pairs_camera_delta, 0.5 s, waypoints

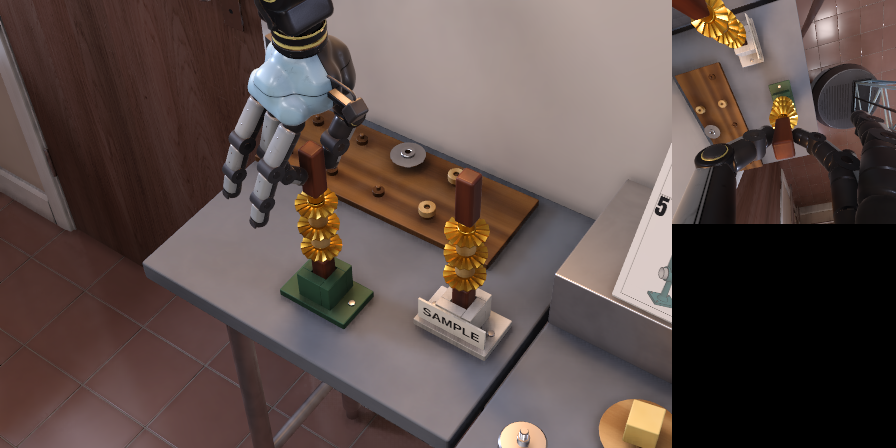R -28 -74 1225, 6 68 73, -81 46 -37, 19, tips 0 -23 175, 30 96 176, 0 20 177, -30 95 176. Camera 1952, -6 -69 -73

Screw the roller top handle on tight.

position x=+1 y=+0 z=+0 rotation rx=-0.3 ry=-2.2 rz=-2.6 grip=+3 thumb thumb_x=+0 thumb_y=-2 thumb_z=+0 index index_x=+0 index_y=+0 index_z=+0 middle middle_x=+0 middle_y=+2 middle_z=+0 ring ring_x=+0 ring_y=+0 ring_z=+0
